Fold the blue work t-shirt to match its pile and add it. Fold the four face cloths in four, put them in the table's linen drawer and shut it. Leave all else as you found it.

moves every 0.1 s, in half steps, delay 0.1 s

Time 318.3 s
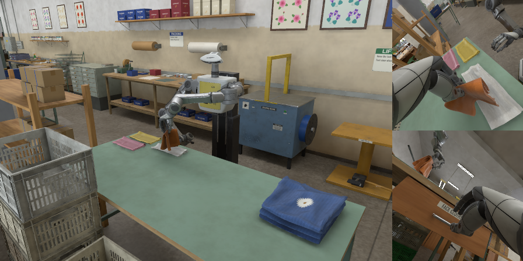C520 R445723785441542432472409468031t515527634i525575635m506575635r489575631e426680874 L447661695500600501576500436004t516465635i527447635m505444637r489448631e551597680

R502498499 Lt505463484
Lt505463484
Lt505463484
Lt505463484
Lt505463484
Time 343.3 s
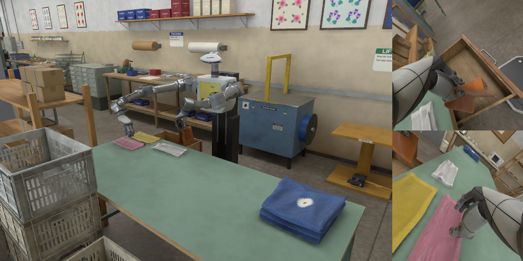C520 R370682741502600498570497429051t513517634i525584635m506584635r489585631e393618830 L470681767512599489574483435004t516466635i527448635m505445637r489448631e533606686

L500540503495500494500t505462484
L503542500493500495500t505462484
L510542494493500495500t505462484
L516540488493500492500t505462485e491508505
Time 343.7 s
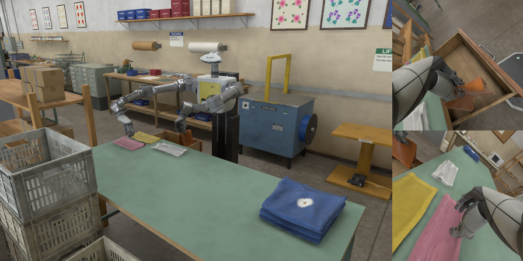C520 R370682741502600498570497429051t513517634i525584635m506584635r489585631e393618830 L470691767517597485574478436004t516466635i527448635m505445636r489448631e529611688

Re502494487 L519540486492500491500t505462485e491510505
L518540487492500491500t505462484e491514508
L513544491491500489500t505462484m500512494e482516513
L510548494489500488500t505462484
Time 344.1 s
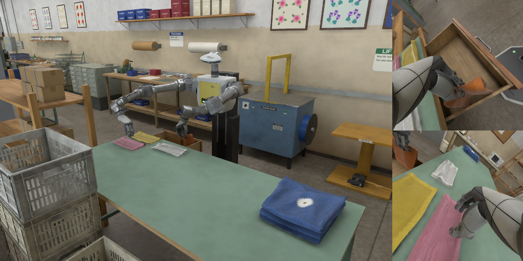C520 R370682741502600498570497429051t513517634i525584635m506584635r489585631e393617830 L473699764523595480572470438004t516466636i527448635m505445636r489448631e528614689

L506546498488500489500t505462484i493517492m501512494
L503540500488500489500t505462484
L494536508491500489500t505462484
L483530517492502491500t505462484i494518491
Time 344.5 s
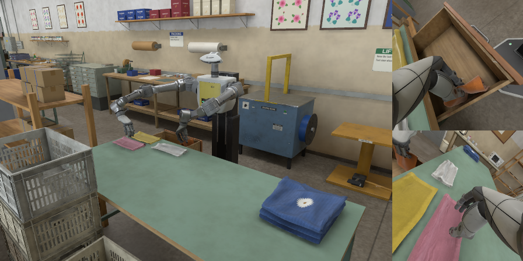C520 R370682741502600498570497429051t513517634i525584635m506584635r489585631e393617830 L474709763531591473569459440003t516466636i525447635m506446636r489448631e522618693

L473526526492500491500t505461484
L467522532492500494500t505461484
L467522532495500497500t505462484m499512494
L470524529t505462484
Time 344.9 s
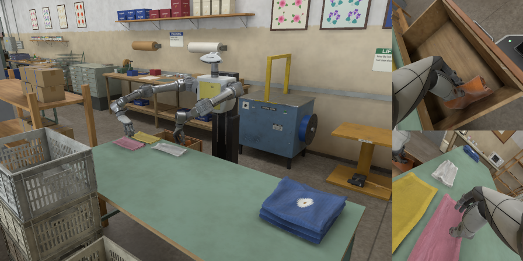C520 R370682741502600498570497429051t513517634i525584635m506584635r489585631e393617830 L468714768536588468566452442003t516466636i526447635m507446636r489448631e512620701

L471524528499500498500t505462484
L473522526t505462484
L474522528t505462484
L473524526t505462484e472516538
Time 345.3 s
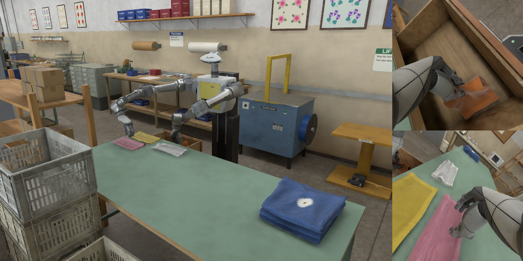C520 R370682741502600498570497429051t513517634i525584635m506584635r489585631e393617830 L462719774538587467565450443003t516466636i526447635m509446636r489448631e505625709

L473524526500500500500t505462484e472518541
L473524526t505462484
L476522524t505462484
L479520521t505462484
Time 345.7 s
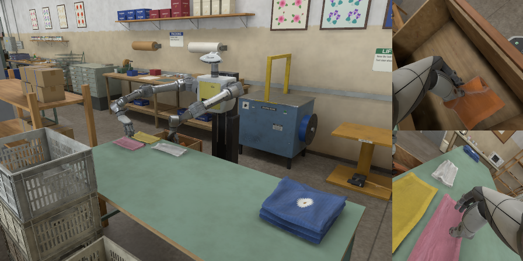C520 R370682741502600498570497429051t513517634i525584635m506584635r489585631e393617830 L456725780538586467565450443003t516466636i526447635m509446636r489448631e500628716

L483518517t505462484
L486514515t505462484
L491508511t505462484
L497504505t505462484
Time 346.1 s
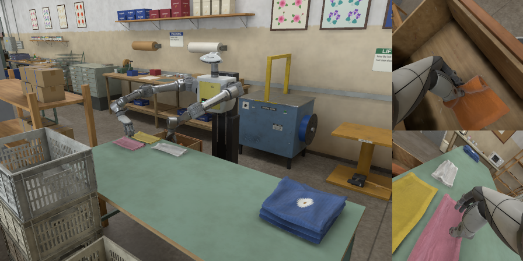C520 R370682741502600498570497429051t513517634i525584635m506584635r489585631e393617830 L452728783538587467565450443003t516466636i526447635m509446636r489448631e498632721

L500502503t505462484
Lt505462484
Lt505462484
Lt505462484
Lt505462484
Lt505462484
Lt505463485i494518492m497511494
L501496502t503475490i497507496m498502497r500492501
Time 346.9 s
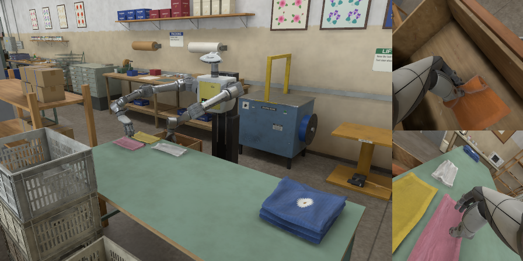C520 R370682741502600498570497429051t513517634i525584635m506584635r489585631e393617830 L451729783538587467565450443003t516466636i526447635m509446636r489448631e497633722

L500494503t499498497i501486501m499483501r500479502
L498492504497502500500t497517499i500474501m499473500r500469500
L497492505t496522499i500473499m499478499r500476500
L494490508i498479498m499486498r500488499
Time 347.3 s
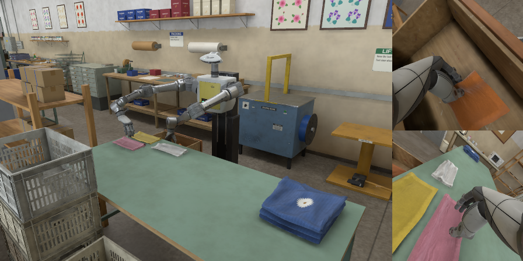C520 R370682741502600498570497429051t513517634i525584635m506584635r489585631e393617830 L451728784538587467565450443020t516468634i526433636m507430637r489428633e497632723

L494490508t499506500i499491499m500493499r500495499
L494490508501500502500i499498500r500498499
L495490507503500503500m500499500
L494490508503500503500t500499500
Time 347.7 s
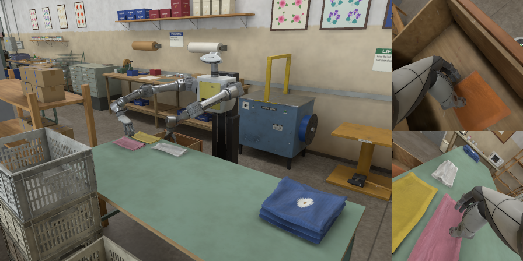C520 R370682741502600498570497429051t513517634i525584635m506584635r489585631e393617830 L449727785537586466565450443054t513485634i525414635m507415635r489414631e496632725

L494492508503500503500
L495494507503500503500
L498494504
L501490502503500503500
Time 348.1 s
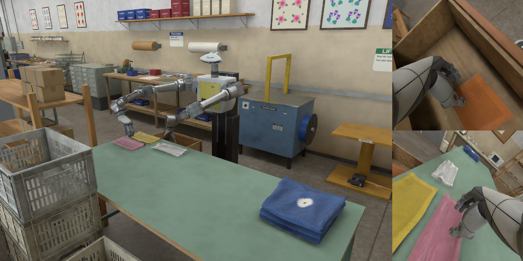C520 R370682741502600498570497429051t513517634i525584635m506584635r489585631e393617830 L448726787536588468566452442053t513484634i525415635m506415635r489414631e496632725

L503484500503500503500
L504470499505500506500
L506456498508500509500
L507440496509500511500
